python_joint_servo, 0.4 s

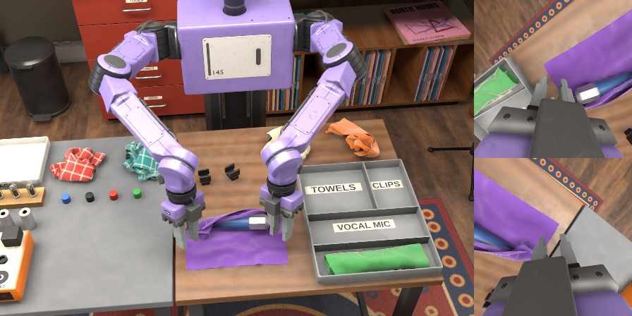R joints 110 23 62 64 -50 -81 16, 666 -166 78, 26 1 -96, 67 -72 18, 28. L joints 109 7 59 56 -44 -80 22, 662 62 75, 26 -1 -96, -67 -72 -17, 26. Torso joints 617. Base. Camera 1461 -80 1177, -69 4 -72, 8 100 -2
right.servo_j([1.917, 0.399, 1.075, 1.123, -0.868, -1.415, 0.286])
right.gripper.move(0.028)
left.servo_j([1.909, 0.128, 1.031, 0.972, -0.775, -1.402, 0.381])
left.gripper.move(0.026)
torso.move(0.617)
base.move(0.000, 0.000, 0.000)

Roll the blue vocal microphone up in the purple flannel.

right.servo_j([1.915, 0.399, 1.045, 1.136, -0.919, -1.315, 0.579])
left.servo_j([1.905, 0.118, 0.997, 0.970, -0.820, -1.313, 0.675])
torso.move(0.618)
